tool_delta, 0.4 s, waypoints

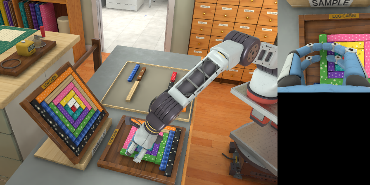R -9 723 650, -41 90 12, 28 0 96, 0, tips 18 -9 130, 18 4 130, -18 15 131, -18 -17 131. Base. Camera 758, 1 58 82, 100 -2 0

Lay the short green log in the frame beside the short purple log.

R500500498500500500536t500481502i500523501m500511501r500491500
